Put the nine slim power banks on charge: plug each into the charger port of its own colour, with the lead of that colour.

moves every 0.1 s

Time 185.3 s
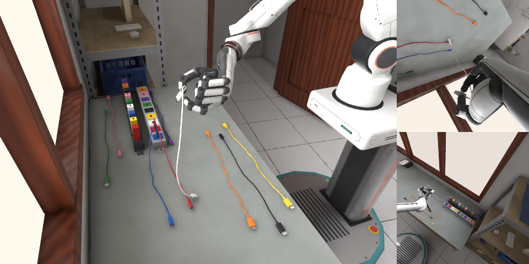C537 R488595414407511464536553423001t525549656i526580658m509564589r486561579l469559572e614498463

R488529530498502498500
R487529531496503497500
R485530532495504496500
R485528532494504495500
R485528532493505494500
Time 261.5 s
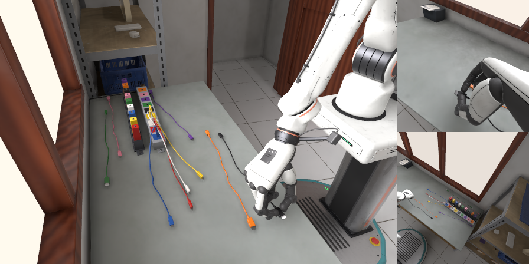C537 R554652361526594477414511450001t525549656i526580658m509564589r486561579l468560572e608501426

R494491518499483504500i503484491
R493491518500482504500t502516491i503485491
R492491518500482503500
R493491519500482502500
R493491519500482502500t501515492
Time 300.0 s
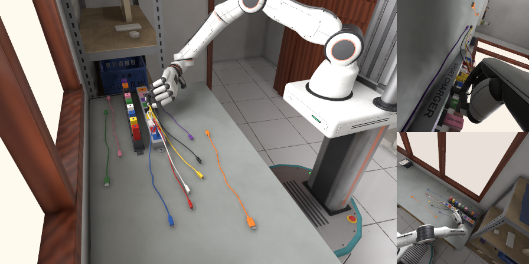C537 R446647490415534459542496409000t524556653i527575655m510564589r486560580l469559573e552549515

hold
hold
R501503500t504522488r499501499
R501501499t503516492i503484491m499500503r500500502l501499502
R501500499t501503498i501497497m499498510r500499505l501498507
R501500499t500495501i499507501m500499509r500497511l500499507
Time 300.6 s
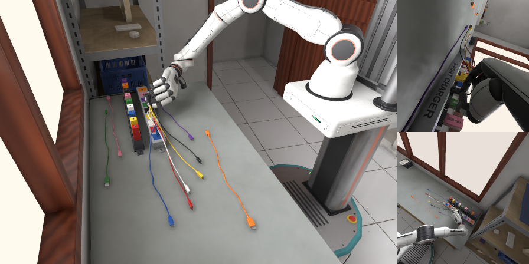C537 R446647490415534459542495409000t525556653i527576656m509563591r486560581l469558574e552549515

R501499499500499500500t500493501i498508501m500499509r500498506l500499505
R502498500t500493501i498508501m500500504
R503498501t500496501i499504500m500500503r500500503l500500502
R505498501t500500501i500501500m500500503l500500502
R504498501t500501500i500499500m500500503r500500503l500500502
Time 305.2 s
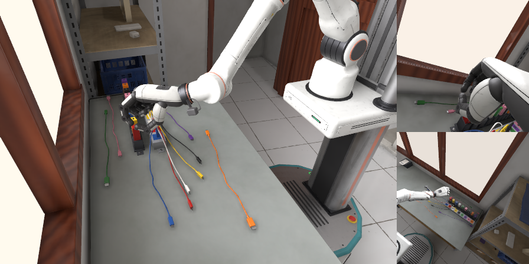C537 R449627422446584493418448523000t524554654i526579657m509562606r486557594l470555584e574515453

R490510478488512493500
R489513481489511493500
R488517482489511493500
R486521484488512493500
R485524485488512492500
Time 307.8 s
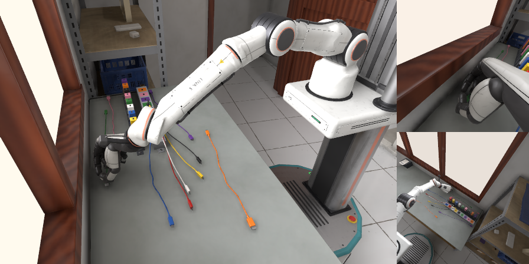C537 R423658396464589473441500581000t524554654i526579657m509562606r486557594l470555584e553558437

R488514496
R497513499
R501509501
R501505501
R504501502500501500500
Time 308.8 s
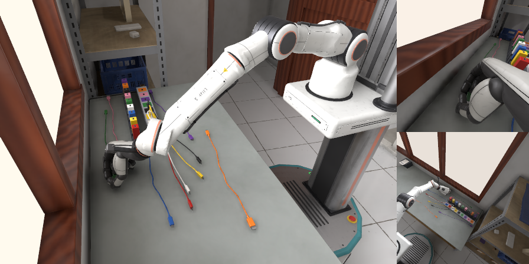C537 R430664398460589477450500586000t524554654i526579657m509562606r486557594l470555584e553560435

R522499508500506499500
R517499506501505499500
R509499504
R504500502
hold
hold
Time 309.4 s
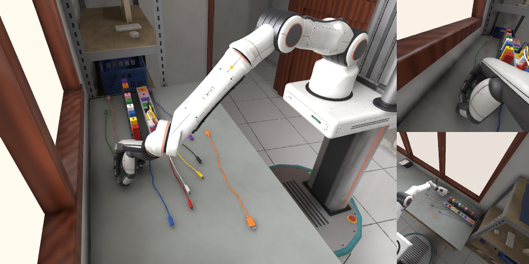C537 R436664400459589480455500589000t524554654i526579657m509562606r486557594l470555584e556555434

R500496501
R500492501499499500500t500497500i499503500
R499482501499495503500t500492500i499508500
R499474501500491506500t500489500i498511500
R501475501502488507500t500492500i499508500
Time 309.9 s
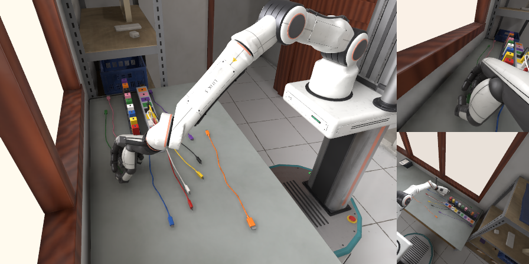C537 R435657400457587476448498586007t524546654i525587657m509562606r486557594l470555584e557548436

R502484501502486507500
R503490500502485507500
R503492501501486507500
R503493501500487506500
R502494502500488505500
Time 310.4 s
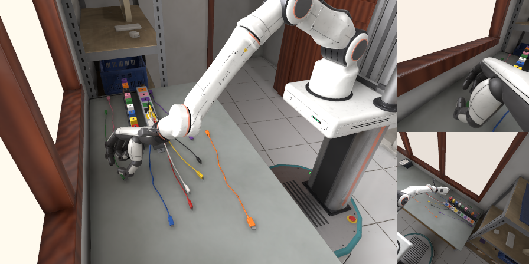C537 R436651399454583468429487569012t524542654i525591657m509562606r486557594l470555584e560538441

R502493501500488505500
R502493501500488505500
R502493501500488504500
R501494501499488503500
R501493501499489503500
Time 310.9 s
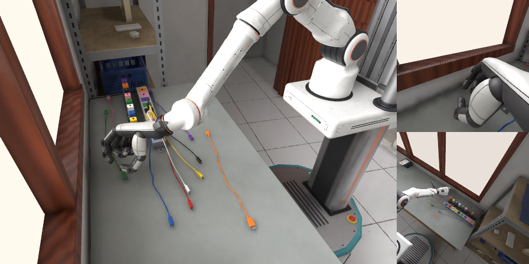C537 R437648399456580458416481551012t524542654i525591657m509562606r486557594l470555584e560533446

R501494502499489502500
R501494501499489502500
R501495502499489501500
R501495501499489501500
R500495502499490500500
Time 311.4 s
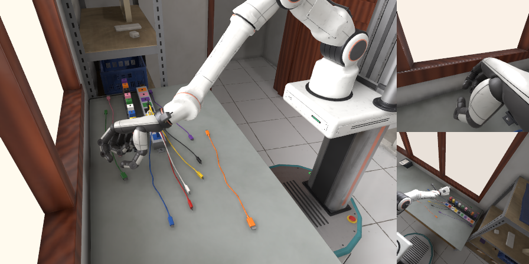C537 R438646398464578449408479534012t524542654i525591657m509562606r486557594l470555584e559531452

R500497502500490499500
R500497503500490499500
R500498503501490499500
R500499503501491499500
R500501503501492499500
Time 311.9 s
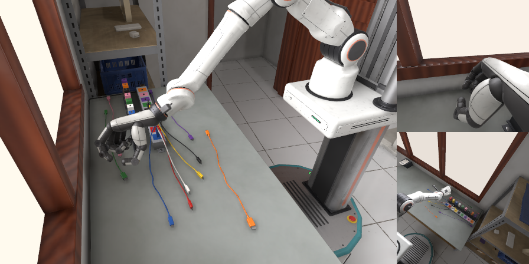C537 R439645399475580445403481516012t524542654i525591657m509562606r486557594l470555584e557531457

R499502504502492498500
R499501504502492498500
R500502505503492498500
R500503505503492498500
R500503504503493498500
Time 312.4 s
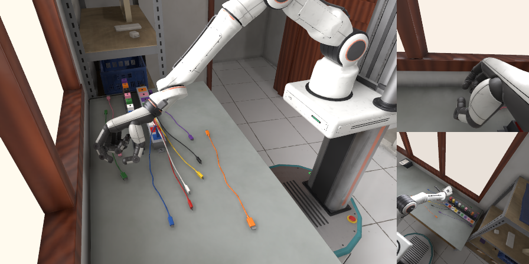C537 R439648401487583446401485501012t524542654i525591657m509562606r486557594l470555584e554533460

R500503504504493499500
R500502504504493498500
R499502504504493498500
R499503504505493498500
R500504504505493497500
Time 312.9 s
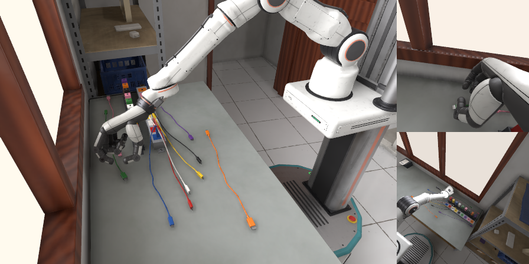C537 R438650403496587451401488488012t524542654i525591657m509562606r486557594l470555584e552536462

R500502505504492497500
R500503505504491497500
R499504505505490496500
R499505505506489495500
R499505506508488493500
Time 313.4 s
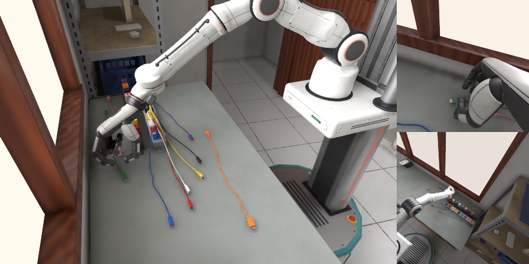C537 R438653406511591461405498469012t524542654i525591657m509562606r486557594l470555584e548543464

R499506506508487492500
R499506506508488492500
R500505505506491494500
R500501503504494496500
hold
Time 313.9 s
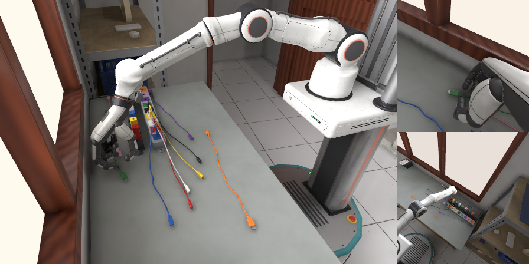C537 R439656409529593476413515452012t524542654i525591657m509562606r486557594l470555584e543559464

hold
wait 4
R501499500
hold
hold
R503504491501498500500
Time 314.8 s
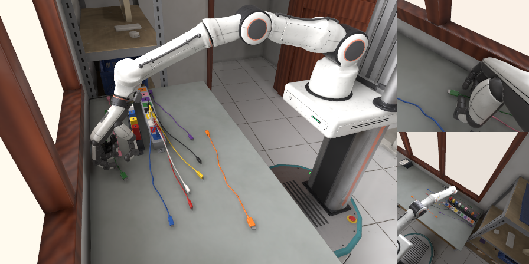C537 R439656409530593477414516452012t524542654i525591657m509562606r486557594l470555584e542559464

R506509482501497500500
R506514483501497500500
R503513492
R502508498
hold
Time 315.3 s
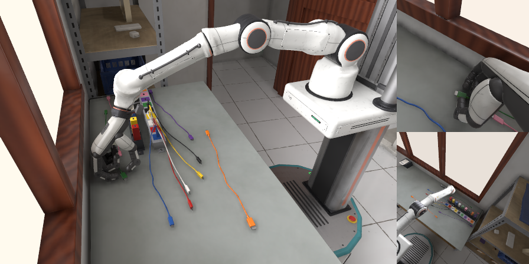C537 R440662403531593479415517449012t524542654i525591657m509562606r486557594l470555584e542565460

hold
hold
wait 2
R500500501
hold
R501501501
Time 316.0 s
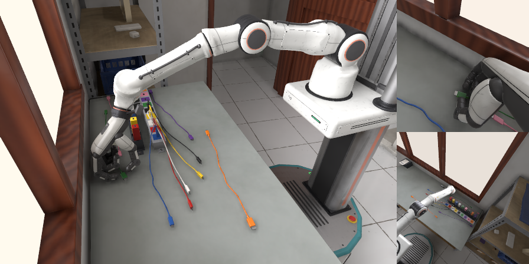C537 R440663403531593479415516449012t524542654i525591657m509562606r486557594l470555584e542565460

hold
R501501501
R501501500
R501502500
R501502500
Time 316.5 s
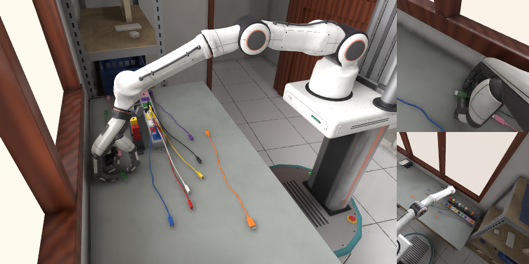C537 R440664403531593479415516449012t524542654i525591657m509562606r486557594l470555584e542566460

R501501501
R501501501
R501502501
R502503501
R502499501
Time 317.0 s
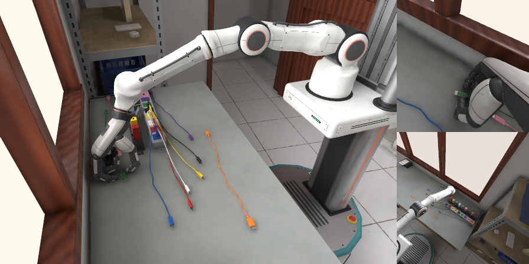C537 R440664403530593479415516449012t524542654i525590656m509562606r486557594l470555584e542567460

hold
R501499501500500500500
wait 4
R502498501t501505500i500498500
Rt500508500i500495500
R501498500t500506500
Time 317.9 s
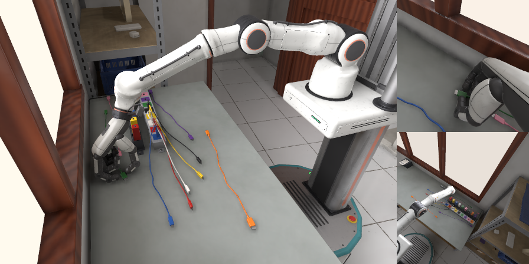C537 R440664404530593479415516449007t525547655i525588657m509562606r486557594l470555584e542566460

Ri501495500
Rt500501500i501495500
Rt500501500i500495500
Rt500502500i500495500
Rt500499500i500498500
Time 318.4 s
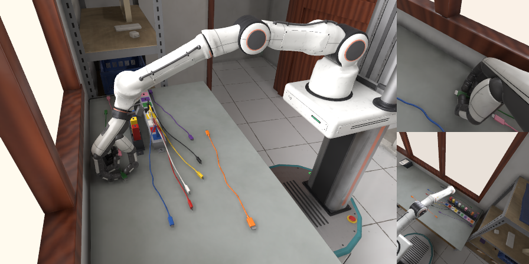C537 R440664403530593479415516449000t524550655i526582657m509562605r486557594l470555584e542566460

Rt501508496i502492495m500500498r500500498l501501499
Rt502518491i503483490m500499495r500500496l501501496
Rt504525486i505477485r500500496
R501497501m500500495r500500496l501501496
R501494501t503527485i505476485m500500495r500500496l501501497
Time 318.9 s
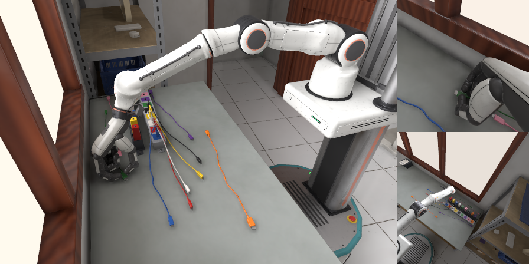C537 R440663403530593479415516449000t525550655i526581657m509561600r486557589l470556580e542566460

R501490501t503527485m500500496r500500496l501501497
R501486501m500500496r500501496l500501497
R501482500m500500496r499501496l500500497
R502481500t503527484m500500496r499501496l500501497
R502487501m500501496r499501496l500501497
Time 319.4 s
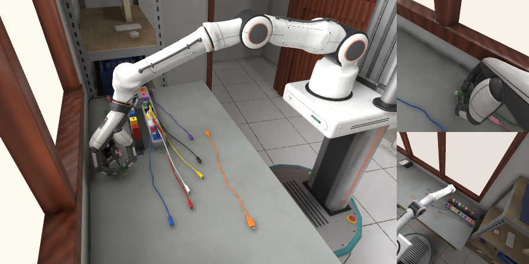C537 R440657403530593479415516449000t525550656i526581657m509561593r486558583l470558575e543561461

R501495501
Rm500502498r500502498l500501498
hold
R501499501500499500500t503525485i504477486r500502499
R501497502500498501500t502522487i503480488m500501499
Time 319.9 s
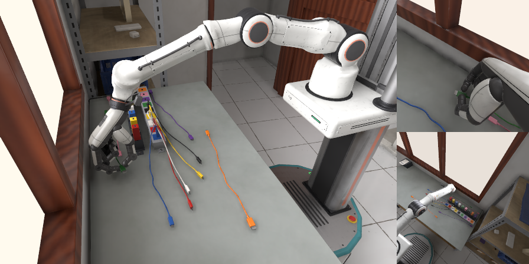C537 R440655403530593479415516449001t525550656i526581657m509564589r486560580l469560572e543561461

R500494505500496503500t502520489i503482490
R499488509500491506500t502519490i502484491
R497482512501486508500t502517491
R496479514501485509500i499485491
R497480514501485509500t502516492i498486492
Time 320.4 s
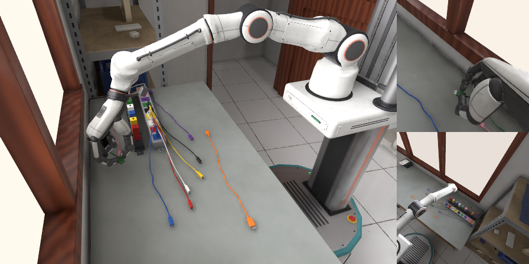C537 R438649408522596485425507434000t524551655i529580657m509564589r486560579l469560572e543557463

R497481515501484509500t503515492
R497480514501484509500
R497481514501485509500
R497481514501485509500i503487493
R497481514501484509500
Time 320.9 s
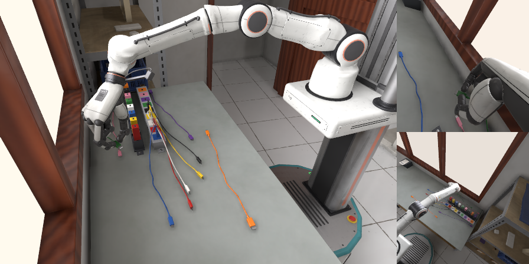C537 R435639416508599492448498415001t525550656i526581658m509564589r486560579l469560572e543555467

R498481514501484509500
R498481515501485509500
R498480515501485509500
R498480514501485510500
R498481514501486510500
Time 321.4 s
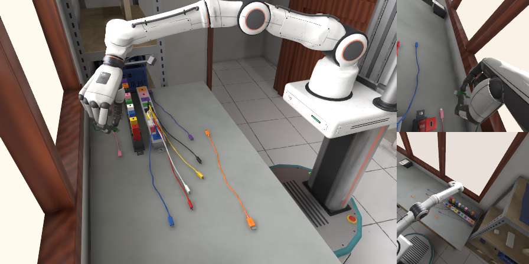C537 R432629424491599494476492403001t525550655i527581658m509564589r486561579l469560572e543554472

R498482515503487510500
R497484517504487511500
R496485518505488512500
R495486520507489512500
R494488522509490512500
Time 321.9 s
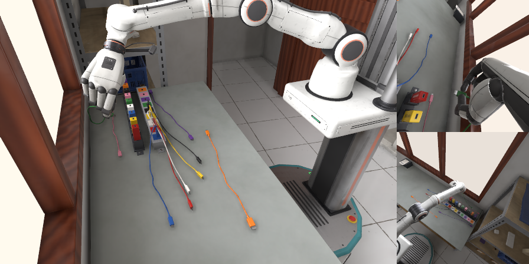C537 R428620434470595498501498400001t525550655i527581658m509564589r486561579l469560572e545548475

R493489523509491512500
R493490523510491512500
R494489522510491513500
R494490523510492513500
R494490523510492513500
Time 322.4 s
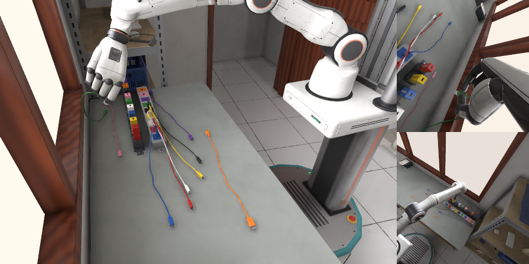C537 R422614446448585507516518403001t525550655i527581658m509564589r486561579l469560572e549539477

R493490523510492513500
R493490523510492514500
R494490522509493514500
R494490522509492514500
R494490523510492514500
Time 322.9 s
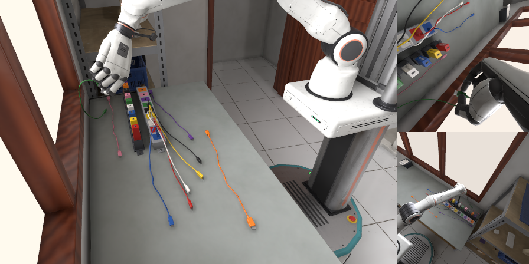C537 R417609459426567511523540411001t525550655i527581658m509564589r486561579l469560572e554529480

R494491523510492513500
R494491522509493514500
R493491522509493514500
R493491523509492514500
R493491523509492513500
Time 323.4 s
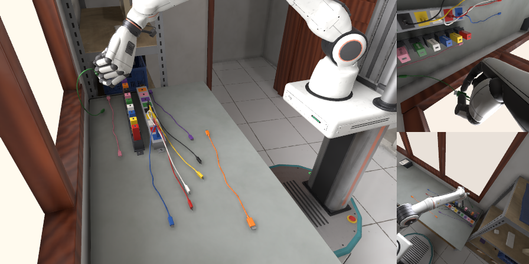C537 R411603471411544508523560423001t525550655i527581658m509564589r486561579l469560572e559524483

R494492523510492513500
R494491523510492514500
R493490522510493513500
R492489524510493513500
R492486525510492512500
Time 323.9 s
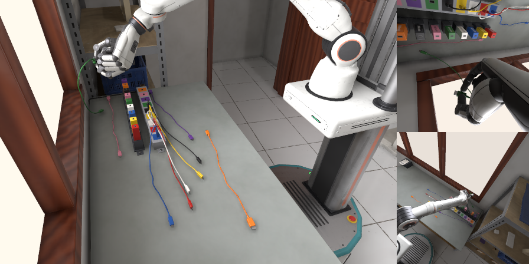C537 R406597483402520500516578439001t525550655i527581658m509564589r486561579l469560572e561522488

R492480527510492512500
R492466523506494511500
R494456518502497508500
R496449513498499505500
R497449510496501504500
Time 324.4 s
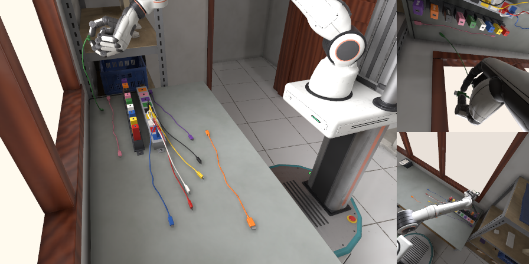C537 R402578494400504492508584447001t524550655i527581658m509564589r486561579l469560572e563521493

R497447508496502503500
R497447507496502502500
R498447508496502503500
R501449508496502503500t504515492
R513453505496501502500
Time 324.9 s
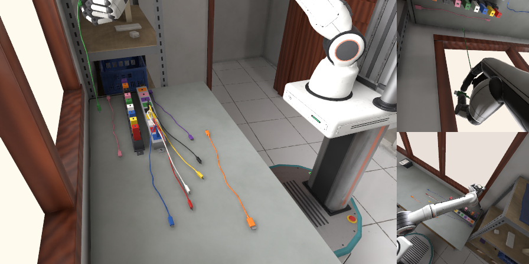C537 R400552499400499495502581441001t524550655i527581658m509564589r486561579l469560572e565518494

R526459501495499501500
R540472497496497499500
R549486495497496497500
R553495493498496497500
R553498492498496497500
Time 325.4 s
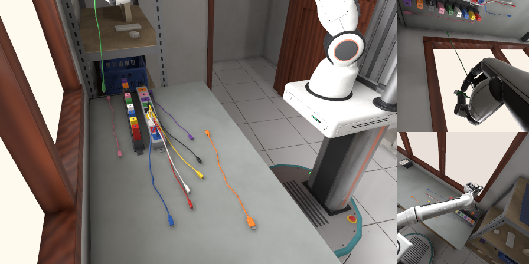C537 R421537497400501492506576435001t526550655i527581658m509564589r486561579l469560572e583504492

R553499492497496498500
R552498492497496498500
R553498491498496498500
R550499492498496499500
R532500495
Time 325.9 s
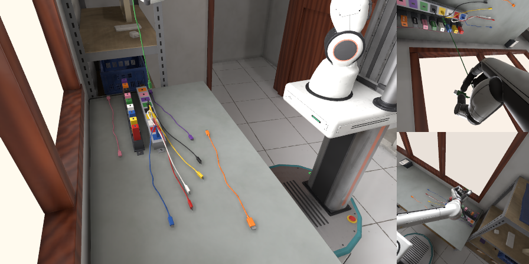C537 R449536493401502485512572432001t526550655i527581658m509564589r486561579l469560572e606494487

hold
hold
hold
hold
hold
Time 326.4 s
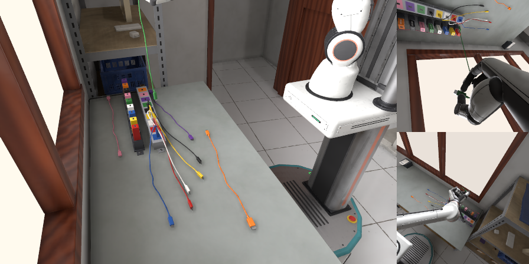C537 R452536492401503484513572432001t526550655i527581658m509564589r486561579l469560572e608494487

R502499500
hold
hold
hold
R521501493499498500500
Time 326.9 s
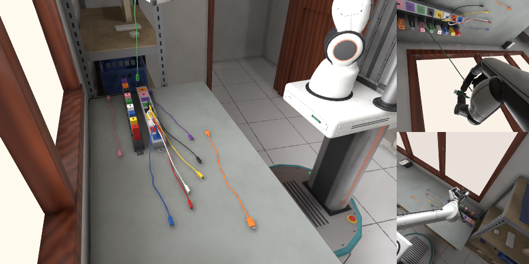C537 R452536492401503484513572432001t526550655i527581658m509564589r486561579l469560572e608494487

R541503486498497499500
R545505479498497499500
R538510473498496499500
R530515469498496499500
R526516467499496498500
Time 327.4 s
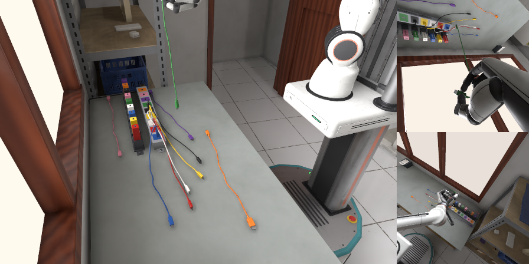C537 R472541480402503479518569430001t526550655i527581658m509564589r486561579l469560572e625492481

R525517467499496498500
R524517467499496498500
R524516467499496499500
R525516467499497499500
R525517467499496498500
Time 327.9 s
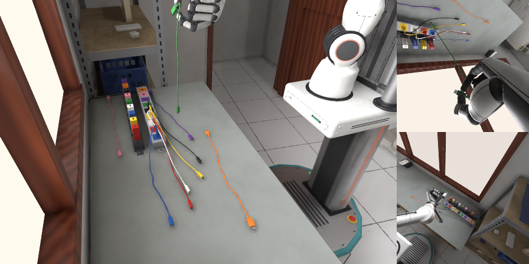C537 R485550461404505473523568430001t526550655i527581658m509564589r486561579l469560572e637492478

R524517468499496498500
R524516468499496498500
R523515469498496499500
R517511478
R510507488500498499500
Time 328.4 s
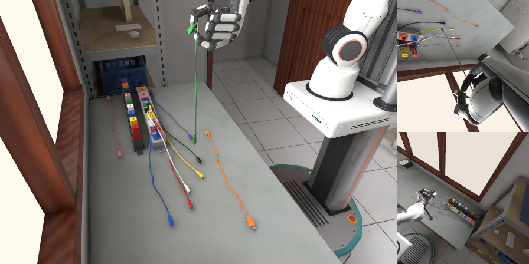C537 R497559445405506469527566430001t526550655i527581658m509564589r486561579l469560572e646494479

R504502495
hold
hold
hold
hold
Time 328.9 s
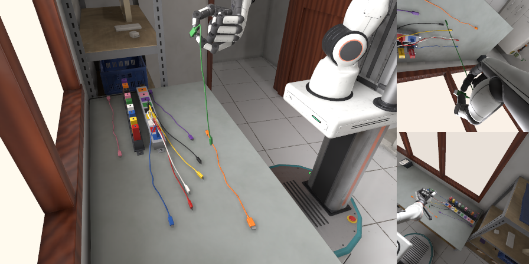C537 R498559443406507467529566430001t526550655i527581658m509564589r486561579l469560572e646494479

hold
R499500501
hold
hold
hold
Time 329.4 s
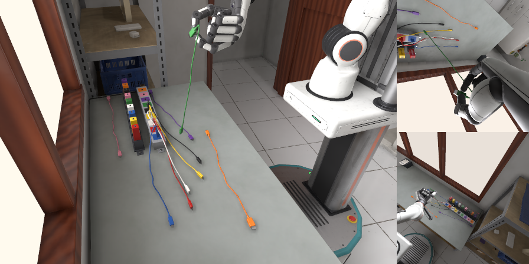C537 R497560443406507467529566430001t526550655i527581658m509564589r486561579l469560572e646494479

hold
hold
hold
hold
hold
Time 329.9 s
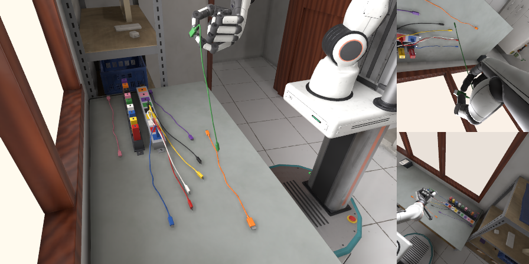C537 R497560443406507467529566430001t526550655i527581658m509564589r486561579l469560572e646494479

hold
hold
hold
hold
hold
